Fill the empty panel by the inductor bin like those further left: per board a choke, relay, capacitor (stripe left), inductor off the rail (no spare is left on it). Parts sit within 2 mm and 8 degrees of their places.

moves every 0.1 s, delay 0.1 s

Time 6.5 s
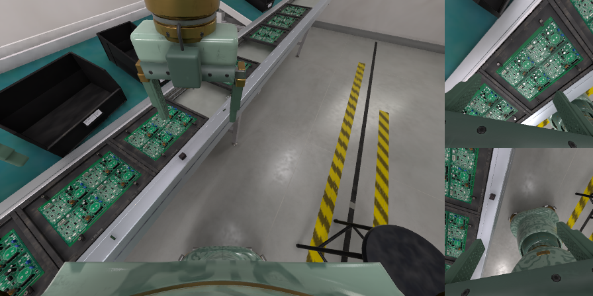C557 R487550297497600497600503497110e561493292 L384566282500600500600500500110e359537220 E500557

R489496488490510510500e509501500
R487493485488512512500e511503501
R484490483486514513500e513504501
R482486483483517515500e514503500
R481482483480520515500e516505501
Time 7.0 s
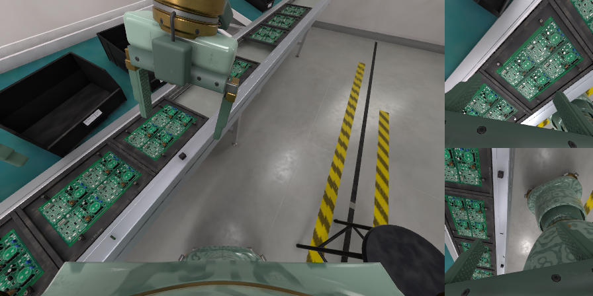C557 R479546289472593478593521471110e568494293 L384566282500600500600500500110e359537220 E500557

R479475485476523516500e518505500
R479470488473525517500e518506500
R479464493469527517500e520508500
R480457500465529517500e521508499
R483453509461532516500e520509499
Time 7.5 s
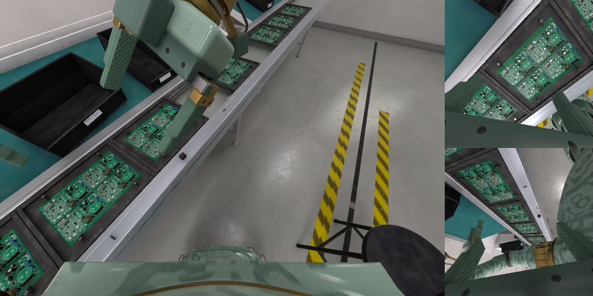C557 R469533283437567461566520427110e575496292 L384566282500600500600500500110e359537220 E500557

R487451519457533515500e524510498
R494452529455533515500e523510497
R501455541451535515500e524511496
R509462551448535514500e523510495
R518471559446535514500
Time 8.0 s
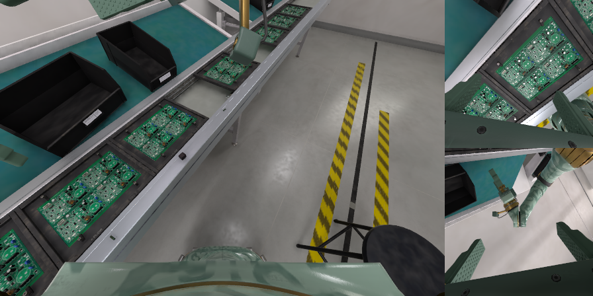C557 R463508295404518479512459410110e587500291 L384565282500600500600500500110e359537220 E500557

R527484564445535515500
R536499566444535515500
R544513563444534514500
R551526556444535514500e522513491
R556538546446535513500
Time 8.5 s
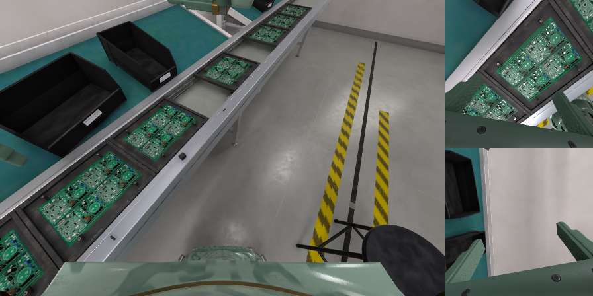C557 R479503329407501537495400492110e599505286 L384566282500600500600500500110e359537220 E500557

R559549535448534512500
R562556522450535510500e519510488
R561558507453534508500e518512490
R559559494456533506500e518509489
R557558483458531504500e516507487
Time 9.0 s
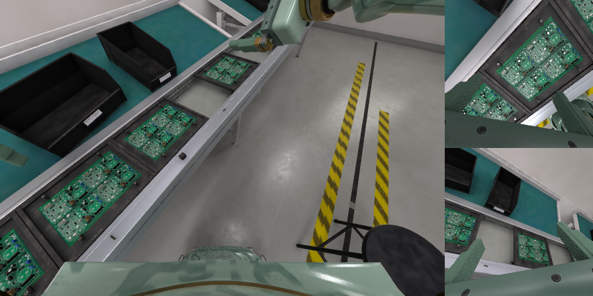C557 R510529345442541570537437568110e610513281 L384566282500600500600500500110e359537220 E500557

R554553473461530501500e514506488
R549547466464527499500e512507489
R544540462468524498500e511507489
R540533460471522496500e511506489
R536526459474519495500e509505490
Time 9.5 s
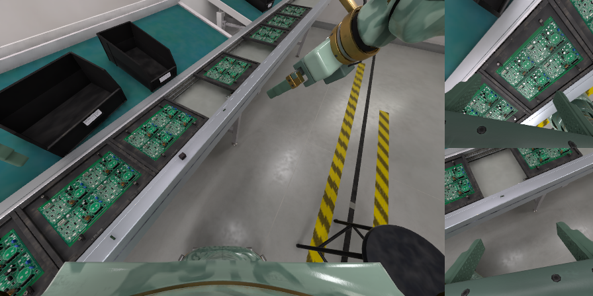C557 R541558329476586545579490561110e620518272 L384566282500600500600500500110e359537220 E500557

R532520460477517494500e508506491
R527516463480514494500e507505492
R523512467483512494500e506503493
R520508471486510495500e505503493
R517505476488507495500e505503494
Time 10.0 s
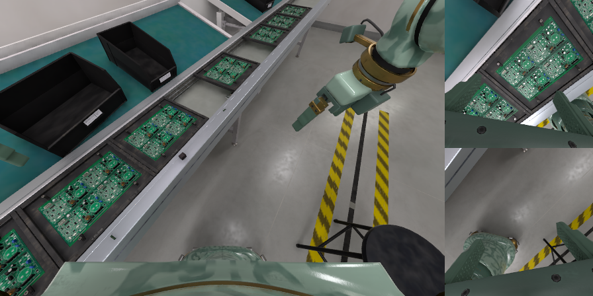C557 R555567311492598516592501540110e623520268 L384566282500600500600500500110e359537221 E500557

R513504480490505496500e502503497
R510503485493504497500e502502497
R507501490495503498500e501501498
R503500494
hold
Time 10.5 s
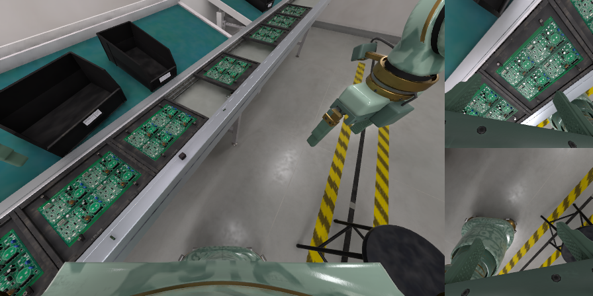C557 R562569301500600500595500530110e625522265 L384566282500600500600500500110e359537220 E500557

hold
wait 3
L501500500
L502501500500500499500
L502502500
L502502499500499498500
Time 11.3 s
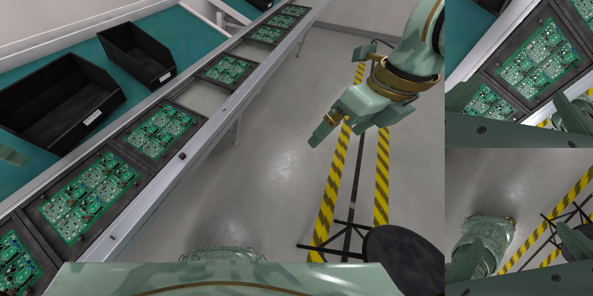C557 R562569300500600500595500530110e625522265 L385566282501600500600499500110e359537220 E500557

Re500500499 L503502499e500506500
Re500500499 L503503500501499498500e500508501
Re500500499 L504504501501499497500e500507500
L506504501500499496500
L506505501500499496500
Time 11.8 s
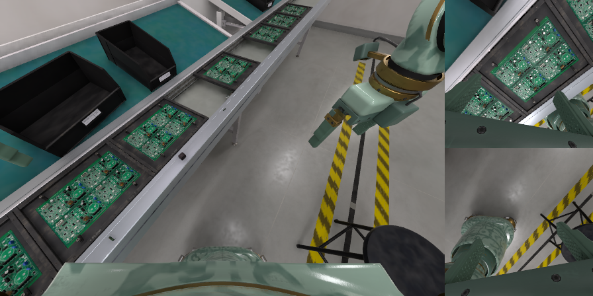C557 R562568300500600500595500530110e625521264 L387567282505600500600495502110e360539220 E500557

L508506502500499496500
L509506502501500496500
L510506502501500495500
L511506503500500495500
L513506504500500495500
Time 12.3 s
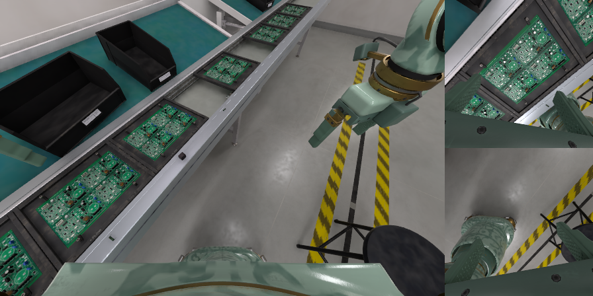C557 R562569300500600500595500530110e625521265 L392571284513599501599487503110e360540220 E500557

L515506505501501495500
Re500500501 L516505506501502494500e504535517
L517504507501502494500e505539521
L523505510501503494500e505534525
R501500499 L529507513501505494500e505526528
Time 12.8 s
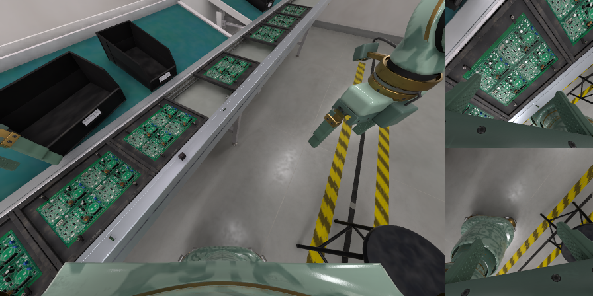C557 R562569300500600500595500530110e625521265 L397574286521598501598479502110e360546223 E500557

L529505513500505494500e504518525
L525501510500505495500e503509520
L523500507501505496500e503507518
L523500508501505496500e503504518
L523499508501505497500e504503520
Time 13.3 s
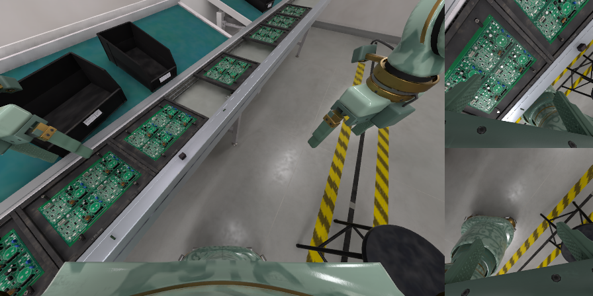C557 R562569300500600500595500530110e625521265 L411576292530595500595470493110e362554236 E500557

L523498507501505498500e504501520
L523497506501506499500e504498521
L522496506501506500500e504496521
L520496505501505500500e504494520
L518496504501505501500e504491519
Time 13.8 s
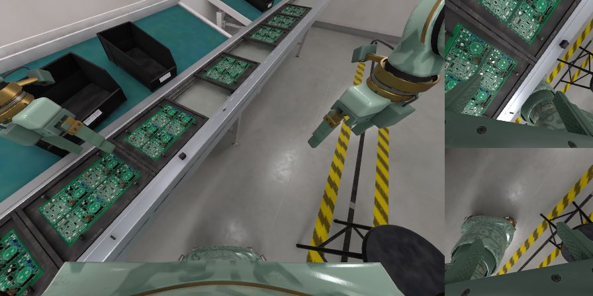C557 R562570300500600500595500530110e625521265 L424576296532595497593468483110e364553247 E500557

L516496504501505502500e504488518
L514495503501505503500e504486517
L513496502501504504500e504484517
L511496502501504504500e503483514
L508496502501503504500e504483512
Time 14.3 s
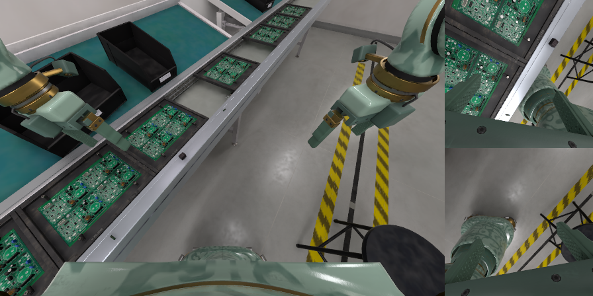C557 R562569300500600500595500530110e625521265 L433573298526596496593473473110e366547257 E500557

L505496501501502505500e503482510
L504496501501502505500e503481509
L502497502501502505500e504481508
L501497501501501505500e503482506
L499497500501500505500e502484504
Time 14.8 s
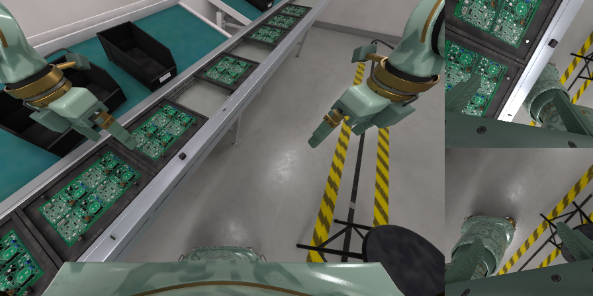C557 R562570300500600500595500530110e625521265 L436572299517599496593483468110e368537262 E500557

L498497501501500505500e502484503
L497497501501499505500e502485502
L497497500501499505500e502484501
L497497500501499504500
L496497500501499504500e501490500
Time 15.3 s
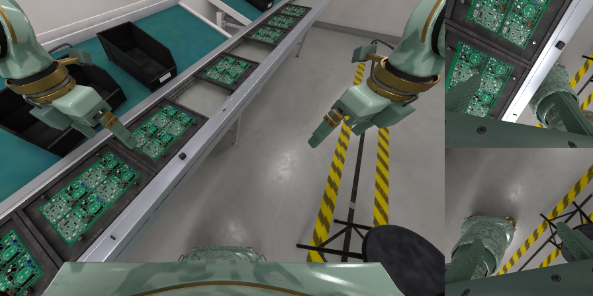C557 R562570301500600500595500530110e625521265 L434571300506600498595494469110e369527264 E500557

L496498500501499503500e501490499
L497498500501499503500e501489499
L497498500e501493499
L498498500500500501500e499495498
L498499500500500501500e501496500
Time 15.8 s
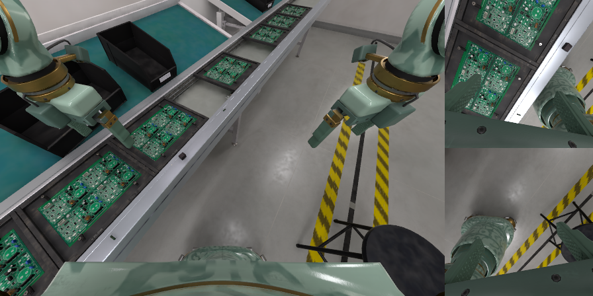C557 R562570301500600500595500530110e625521265 L432570300501600500596499470110e369523263 E500557

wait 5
L500499499
hold
hold
L500500499
B498502505
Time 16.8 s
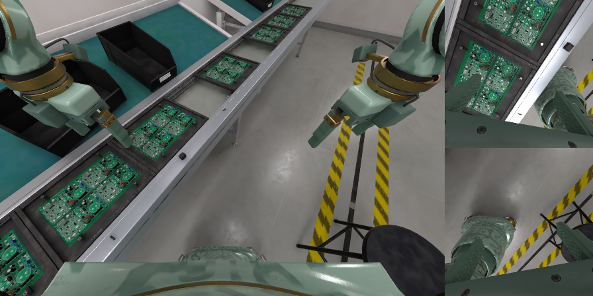C557 R562569300500600500595500530110e625521265 L432569300500600500596500470110e369522263 E500557

B495505517
B490510531
B486515545
B482518557
B479520565
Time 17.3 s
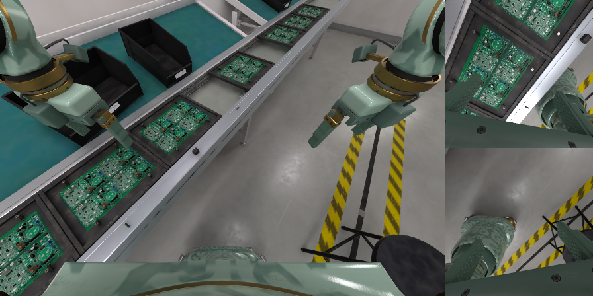C557 R562569300499600500595500530110e625521264 L432569300500600499596500470110e369522263 E500557

B477522570
B476522572
B477521569
B479520564
B482518556
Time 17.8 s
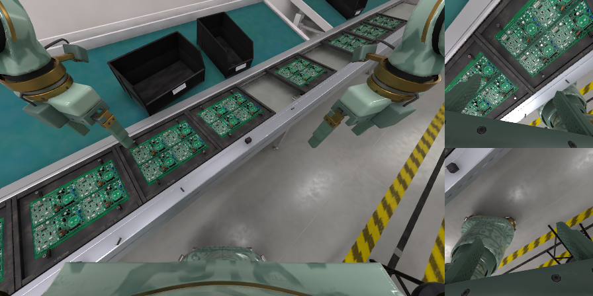C557 R562569300500600500595500530110e623521267 L432569300500600500596499470110e367522259 E500557

B486515546
B490510532
B494505518
B498503508
B499506513
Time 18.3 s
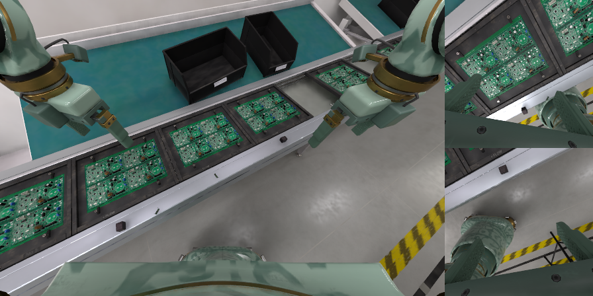C557 R562569300500600500595500530110e626521265 L432569300501600500596499470110e370522263 E500557

B497512527
B495518543
B493523555
B492527563
B491529568
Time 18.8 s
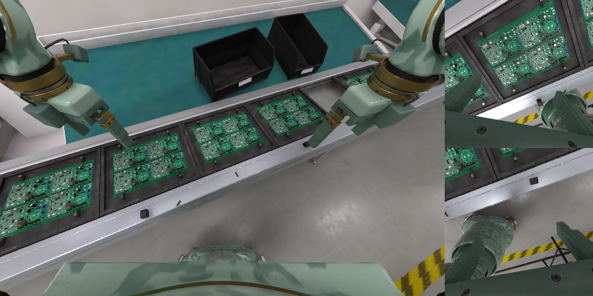C557 R562569300500600500595500530110e625521265 L432569300500600500596500470110e369522263 E500557

B490530572
B490529570
B491528567
B492525558
B494520546
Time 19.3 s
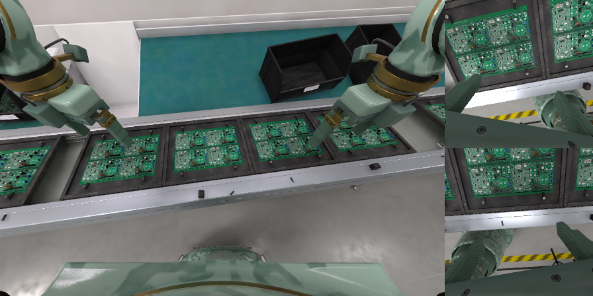C557 R562569300500600500595500530110e623521267 L432569300500600500596499470110e367522260 E500557

R502500499500500500500 B496514533
B498507519
R501500500 B499503507
B500504500
B501507499
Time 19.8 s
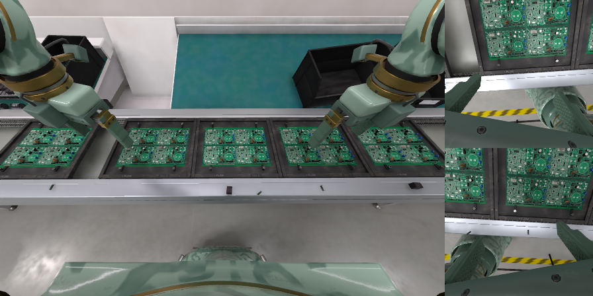C557 R562569300500600500595500530110e625521265 L432569300500600500596500470110e369522263 E500557

B502512500
B502517500
B502521500
B502525500
B503529501
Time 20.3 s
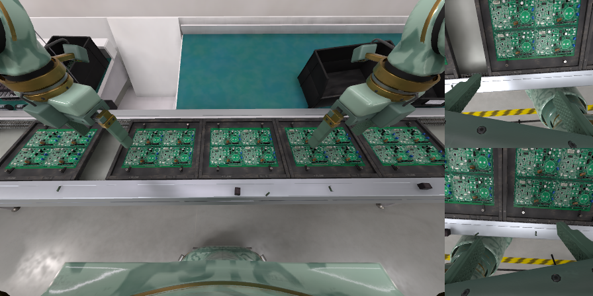C557 R562569300500600500595500530110e625521265 L432569300500600500596500470110e369522263 E500557

B504533501
B504537500
B504540500
B504543500
B505547501
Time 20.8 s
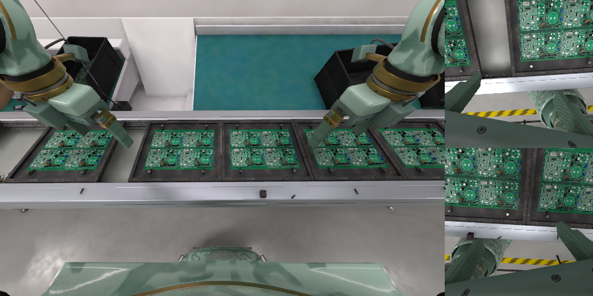C557 R562569300500600500595500530110e625521265 L432569300500600500596500470110e369522263 E500557

B506551501
B506554501
B505555500
B506558500
B506561501
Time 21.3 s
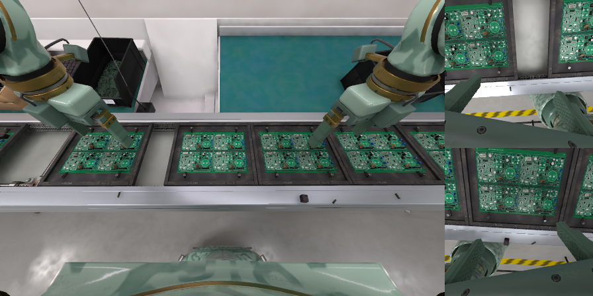C557 R562569300500600500595500530110e625521265 L432569300500600500596500470110e369522263 E500557

B507564501
B507565501
B507567501
B507567501
B507569501
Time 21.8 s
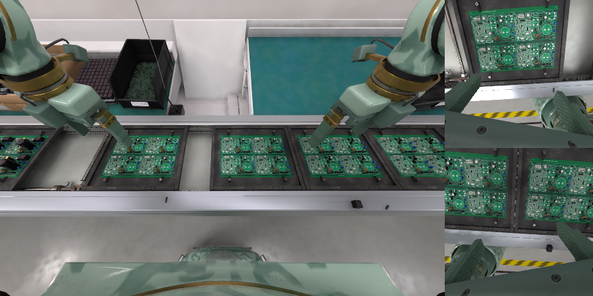C557 R562569300500600500595500530110e625521265 L432569300500600500596500470110e369522263 E500557

B507571500
B507571500
B508572501
B508571501
B507571501
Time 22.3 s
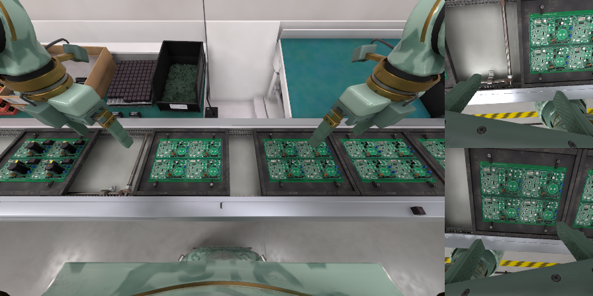C557 R562569300500600500595500530110e621521265 L432569300500600500596500470110e366522264 E500557

B507570501
B507569501
B507570501
B507568501
B507567501
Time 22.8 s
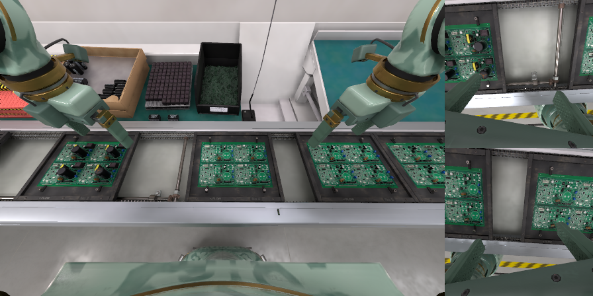C557 R562569300500600500595500530110e625521265 L432569300500600500596500470110e369522263 E500557

B507565501
B506563500
B506560500
B506557501
B506554501
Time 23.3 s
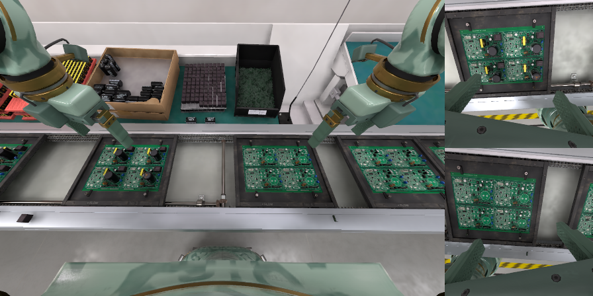C557 R562569300500600500595500530110e625521265 L432569300500600500596500470110e370522263 E500557

B505551501
B505549500
B505546500
B505542501
B504538501
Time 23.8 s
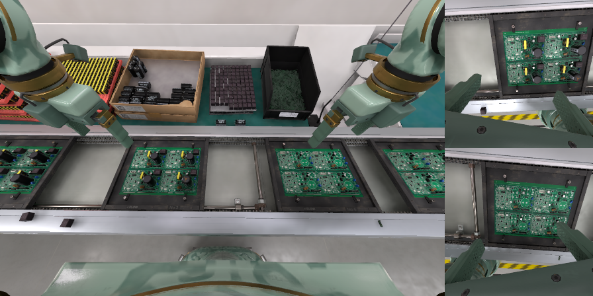C557 R562569300500600500595500530110e623521265 L432569300500600500596500470110e367522263 E500557

B503534500
B503530500
B503526500
B502523500
B502519500
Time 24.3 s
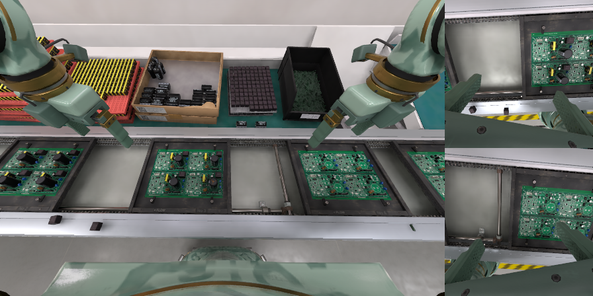C557 R562569300500600500595500530110e625521265 L432569300500600500596500470110e370522263 E500557

B502514501
B501509501
B500505500
hold
hold
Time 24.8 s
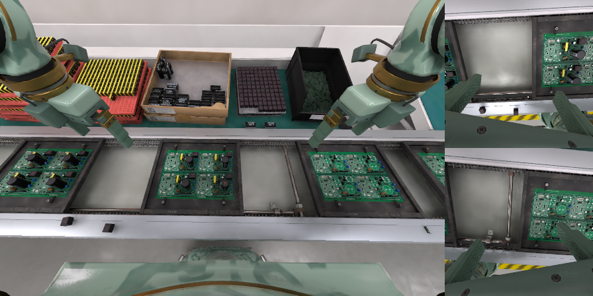C557 R562569300500600500595500530110e625521265 L432569300500600500596500470110e369522263 E500557

hold
hold
hold
L505504497500502500460
L511510495500506500460
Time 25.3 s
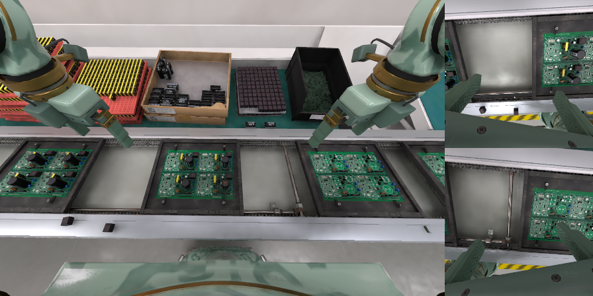C557 R562569300500600500595500530110e625521265 L432569300500600500595500470110e369522263 E500557

L519518492500510500460
L525523490501512500460
L521520492501510500465
L514513494500507500500
L507506496500504500500
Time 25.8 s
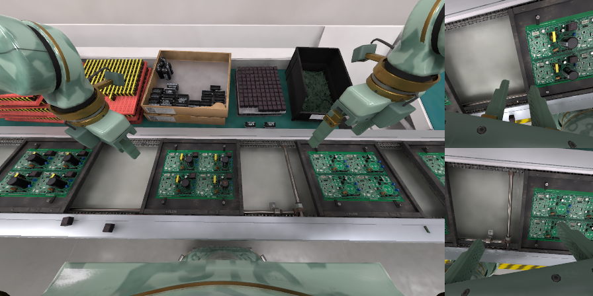C557 R562569300500600500595500530110e625521265 L442579296500600500589500454030e373525270 E500557

hold
L500499500
hold
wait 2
B501499497
B502496487
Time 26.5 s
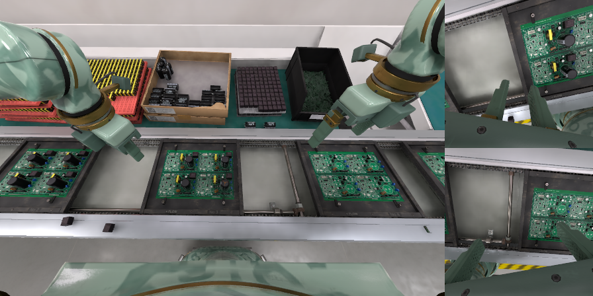C557 R562569300500600500595500530110e625521265 L444580295500600500588500452030e374526272 E500557

B505492473
B507488459
B509484448
B511481439
B512479432
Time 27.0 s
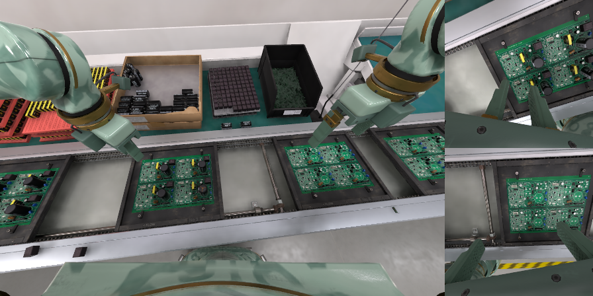C557 R562569300500600500595500530110e623521267 L444580295500600500588500452030e372526269 E500557

B512477427
B513477426
B512478428
B511480434
B510482443
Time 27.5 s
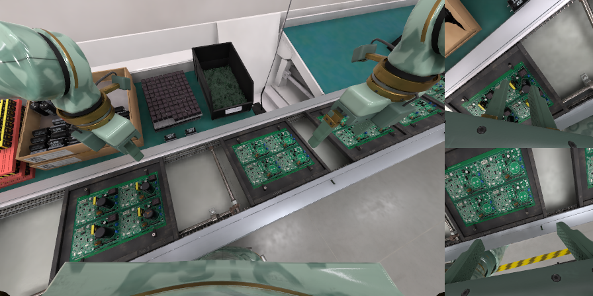C557 R562569300500600500595500530110e622521267 L444580295500600500588500452030e371525268 E500557

B509485452
B506489464
B504494478
B502498492
hold
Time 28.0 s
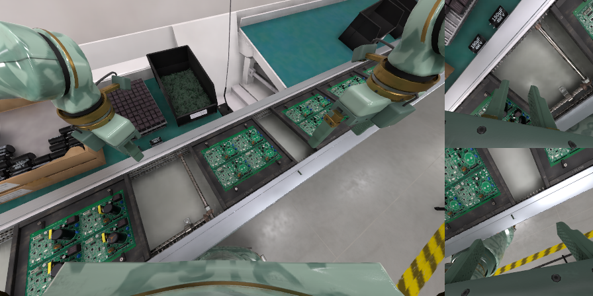C557 R562569300500600500595500530110e625521265 L443580295500600500588500452030e374526272 E500557

hold
hold
hold
hold
R499500500500500500460 L499500499500500500492
R494505502500498500460 L493499496500498500500
